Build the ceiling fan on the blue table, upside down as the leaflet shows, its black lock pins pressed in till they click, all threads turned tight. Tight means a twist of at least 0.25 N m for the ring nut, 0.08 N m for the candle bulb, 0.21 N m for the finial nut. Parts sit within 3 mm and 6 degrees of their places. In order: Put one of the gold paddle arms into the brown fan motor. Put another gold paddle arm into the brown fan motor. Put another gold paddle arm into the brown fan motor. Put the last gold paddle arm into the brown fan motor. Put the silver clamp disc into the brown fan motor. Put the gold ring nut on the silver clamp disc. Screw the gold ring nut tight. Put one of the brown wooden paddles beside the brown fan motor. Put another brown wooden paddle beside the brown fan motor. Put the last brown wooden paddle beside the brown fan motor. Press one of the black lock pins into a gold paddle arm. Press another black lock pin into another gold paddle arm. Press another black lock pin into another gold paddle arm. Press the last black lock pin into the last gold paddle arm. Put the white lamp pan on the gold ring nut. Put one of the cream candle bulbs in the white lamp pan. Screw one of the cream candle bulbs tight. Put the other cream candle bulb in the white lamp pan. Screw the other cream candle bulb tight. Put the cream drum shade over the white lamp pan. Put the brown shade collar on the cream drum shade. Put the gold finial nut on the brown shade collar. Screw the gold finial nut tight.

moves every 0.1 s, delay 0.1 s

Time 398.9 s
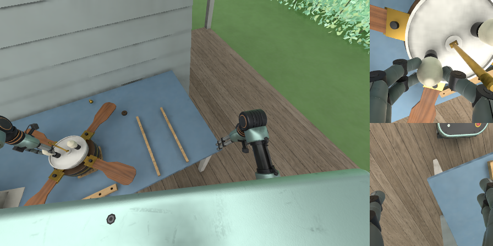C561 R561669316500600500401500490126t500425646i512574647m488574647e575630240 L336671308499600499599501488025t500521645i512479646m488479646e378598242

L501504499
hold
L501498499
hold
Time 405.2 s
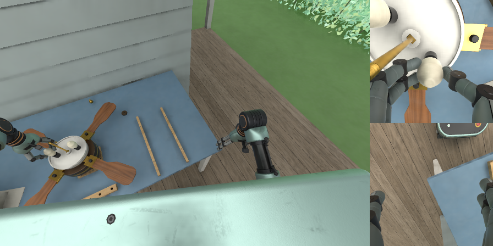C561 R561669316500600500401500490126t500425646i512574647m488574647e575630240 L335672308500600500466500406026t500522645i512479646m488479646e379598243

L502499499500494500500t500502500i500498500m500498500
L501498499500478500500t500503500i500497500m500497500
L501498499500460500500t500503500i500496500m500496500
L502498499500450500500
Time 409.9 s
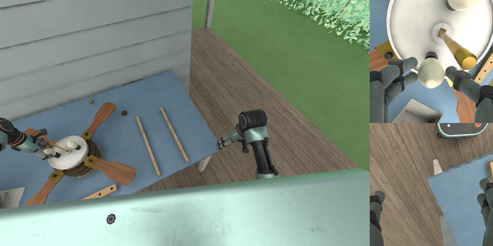C561 R561669316500600500401500490126t500425646i512574647m488574647e575630240 L336673308500600500581500441039t500529646i512473647m488473647e379599243

L501498499500450500500
L501498499500453500500
L502499500500470500500
L501499500500490501500
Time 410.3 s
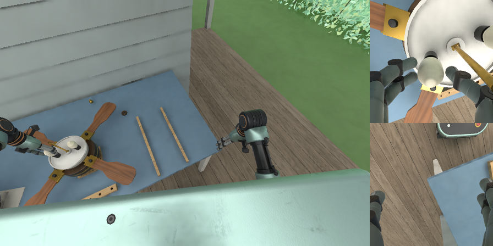C561 R561669316500600500401500490126t500425646i512574647m488574647e575630240 L336673308500600500600500500039t500529646i512473647m488473647e379599243

hold
hold
L502498498501501500500t500495500i500504500m500504500
Li500505500m500505500
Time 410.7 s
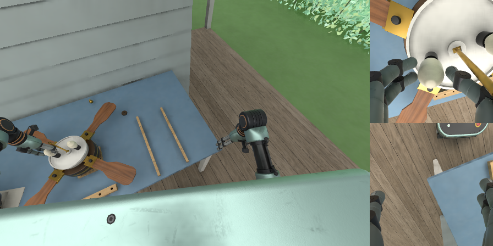C561 R561669316500600500401500490126t500425646i512574647m488574647e575630240 L336673308499600500600501501037t500528646i512473647m488474647e379599243

L501498498500502500500t500494500i500505500m500505500
Lt500495500i500505500m500505500
L501499499500501500500t500499500i500501500m500501500
L501499499500505500500t500494498i500504499m500504499
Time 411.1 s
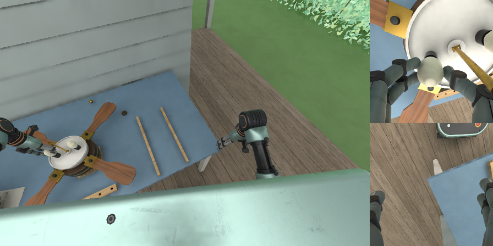C561 R561669316500600500401500490126t500425646i512574647m488574647e574630240 L336673308500600500600500499029t500523646i512478647m488478647e379598243

L501499499500522500500t500488495i500508497m500508497
L501499499500540500500t500484494i500511496m500511496
L501499499500548500500t500486495
L501498498500550500500t500485495i500512497m500511497
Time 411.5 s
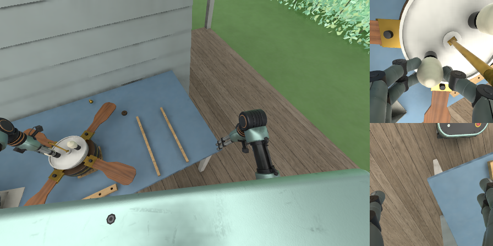C561 R561669316500600500401500490126t500425646i512574647m488574647e575630240 L336673308500600500587500451026t500521645i512479646m488479646e379599243

L501498498500551500500
L501498499500550500500
L501499499500550500500
L501499499500550500500
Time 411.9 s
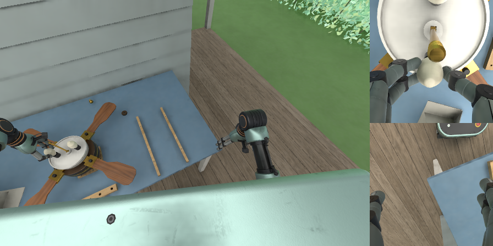C561 R561669316500600500401500490126t500425646i512574647m488574647e575630240 L336673308500600500529500404026t500521645i512479646m488479646e379598242

L501499499500551500500
L501499499500546500500
L502499499500530500500
L502498499500510500500
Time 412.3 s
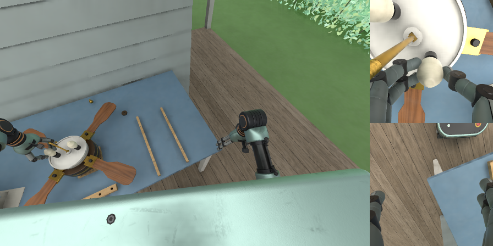C561 R561669316500600500401500490126t500425646i512574647m488574647e575630240 L335673308500600500467500406025t500521645i512479646m488479646e379598243

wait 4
Lt500493498i500506499m500506499
Lt500499500i500501500m500501500
L502499499500498500500t500501500i500499500m500499500
L501499499500494500500t500502500i500497500m500497500
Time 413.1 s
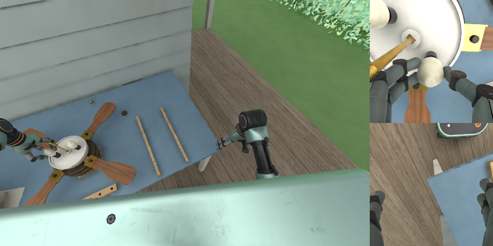C560 R561669316500600500401500490126t500425646i512574647m488574647e575630240 L336673308500600500467500406028t500523646i512478647m488478647e379598243

L502499499500477500500t500503500i500496500m500496500
L502499499500460500500t500504500i500495500m500495500
L502498499500451500500t500504500
L501498499500450501500
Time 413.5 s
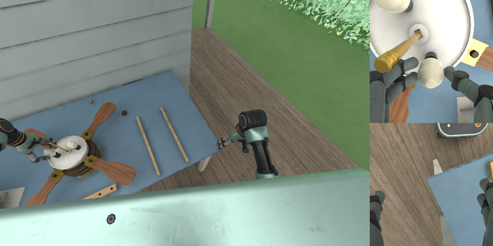C561 R561669316500600500401500490126t500425646i512574647m488574647e575630240 L336673308500600500517500401037t500527646i512473647m488474647e379598242

L501498499500449501500
L501499499500449500500
L501499499500450500500
L502499500501449500500
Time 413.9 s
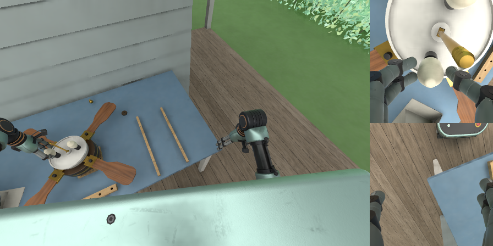C561 R561669316500600500401500490126t500425646i512574647m488574647e575630240 L336673308500600500581500441039t500529646i512472647m488473647e379599243

L502498500501450500500
L501498499500452500500
L501498499500470500500
L501499499500489500500
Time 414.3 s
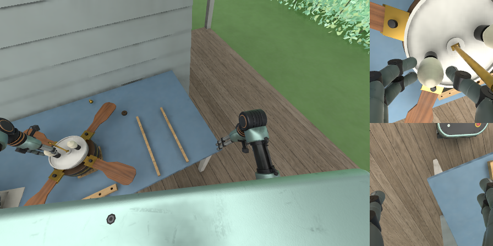C561 R561669316500600500401500490126t500425646i512574647m488574647e575630240 L336673308500600500600500500039t500529646i512472647m488473647e379599243

hold
hold
L501498500500501500500t500495500i500505500m500504500
L501498500500502500500t500494500i500506500m500505500
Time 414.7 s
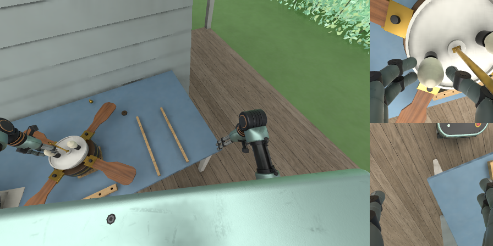C561 R561669316500600500401500490126t500425646i512574647m488574647e575630240 L336673308500600500600500501038t500528646i512473647m488473647e379599243

Lt500494500m500505500
Lt500495500i500506500m500505500
L501498498500501500500t500498500i500501500m500501500
L501498498500505500500t500493497i500505498m500505498
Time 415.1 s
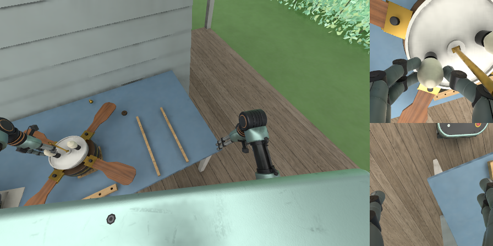C561 R561669316500600500401500490126t500425646i512574647m488574647e574630240 L336673308500600500600500500029t500523646i512478647m488477647e379599243

L501499499500522501500t500487495i500509497m500509497
L501499499501541501500t500484494i500511496m500511496
L501498498500549500500
L501498498500551500500i500512497m500512497
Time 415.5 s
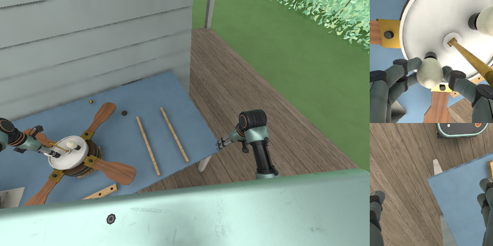C561 R561669316500600500401500490126t500425646i512574647m488574647e575630240 L336673308500600500587500450026t500521645i512479646m488478646e379599242

L501498499500550500500
L501498499500551500500
L501499499500551500500
L501499499500551500500
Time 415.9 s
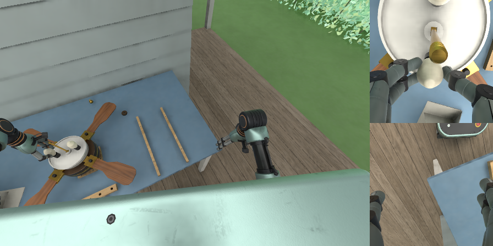C561 R561669316500600500401500490126t500425646i512574647m488574647e575630240 L336673308500600500528500404026t500521645i512480647m488479646e379598243

L501498499500550500500
L501499499500547500500
L501499499500531501500
hold
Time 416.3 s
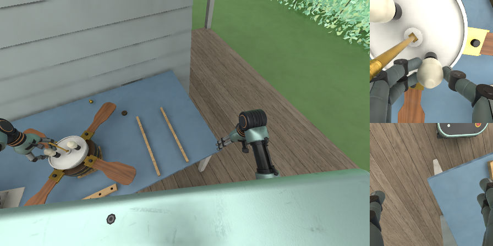C561 R561669316500600500401500490126t500425646i512574647m488574647e575630240 L335673308500600501466500406026t500521645i512480647m488479646e379598243

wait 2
Lt500492497i500506498m500506498
L501498499500499500500t500501500i500501500m500501500
L501498499500498500500t500501500i500498500m500498500
L501498499500494500500t500502500i500497500m500497500
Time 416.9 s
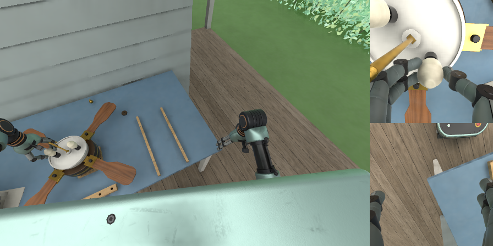C561 R561669316500600500401500490126t500425646i512574647m488574647e575630240 L335673308500600501466500406028t500523645i512479647m488478647e379598242

L502499499500478500500t500503500i500496500m500496500
L502499499500460500500t500505500i500494500m500495500
L502499499500452500500m500497500
L501498499500450500500t500502500i500497500
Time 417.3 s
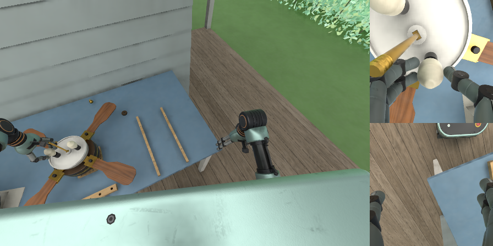C561 R561669316500600500401500490126t500425646i512574647m488574647e575630240 L336673308500600500508500400037t500527646i512474647m488473647e379599243

L501498499500450500500
L502498499500449500500
L502499500501450500500
L502499500501449500500
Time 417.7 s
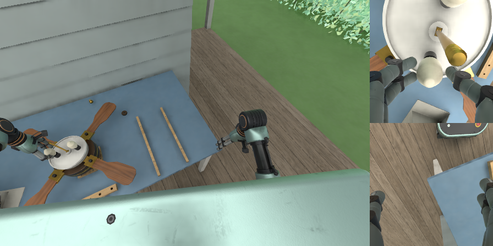C561 R561669316500600500401500490126t500425646i512574647m488574647e575630240 L336673308500600500574500433039t500528646i512472647m488473647e379599243

L501498499500449500500
L501498499500453500500
L501499499500471500500
L501499499500490500500
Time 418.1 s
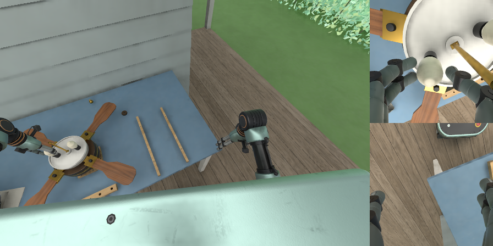C561 R561669316500600500401500490126t500425646i512574647m488574647e575630240 L336673308500600500600500498039t500528646i512472647m488473647e379599243

hold
hold
L502498499t500496500i500505500m500504500
L502498499500501500500t500495500i500506500m500505500
L501498499500502500500t500495500i500506500m500505500
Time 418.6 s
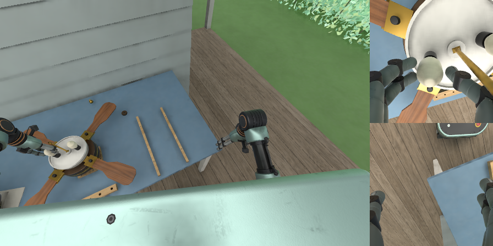C561 R561669316500600500401500490126t500425646i512574647m488574647e575630240 L336673308500600500600500501035t500527646i512474647m488474647e379599243

Lt500495500i500506500m500505500
Lt500499500i500502499m500501500
L502499499500505500500t500495498i500505498m500504499
L502499499500522500500t500490496i500509497m500507497
